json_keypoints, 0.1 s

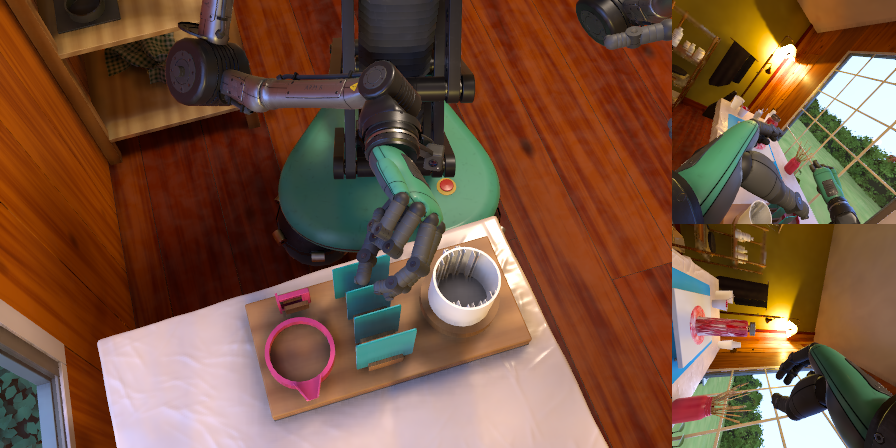R 622 -65 1050, 81 -50 -30, 59 65 49, 19, tips 15 30 125, 23 64 125, 6 64 125, -10 40 66, -22 39 60. L 439 217 1142, 36 -92 -13, -93 -33 -17, 96, tips 15 12 123, 21 -106 124, 4 -106 125, -13 -107 122, -28 -104 102. Camera 880 -88 1716, -44 -3 -90, 0 100 -3
{"right": {"points": [525.3, -4.7, 1086.8, 611.0, -77.7, 1040.8, 633.8, -52.3, 1059.8], "thumb": [15.0, 29.9, 124.6], "index": [23.3, 63.8, 125.0], "middle": [6.0, 64.0, 124.7], "ring": [-9.9, 40.4, 66.2], "little": [-21.6, 39.2, 59.7]}, "left": {"points": [396.7, 327.6, 1158.3, 385.5, 197.4, 1132.3, 493.1, 235.9, 1151.9], "thumb": [15.0, 12.0, 123.1], "index": [21.1, -105.6, 124.2], "middle": [4.0, -106.2, 125.3], "ring": [-12.6, -106.9, 121.5], "little": [-28.1, -104.4, 102.2]}}

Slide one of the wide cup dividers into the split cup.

{"right": {"points": [543.1, 3.9, 1078.0, 610.6, -69.4, 1008.4, 638.8, -48.8, 1024.9], "thumb": [15.2, 29.7, 123.8], "index": [23.3, 64.0, 125.0], "middle": [6.0, 64.1, 124.8], "little": [-21.4, 39.2, 59.8]}, "left": {"points": [396.6, 327.5, 1158.4, 385.4, 197.2, 1132.4, 493.0, 235.7, 1152.0]}}
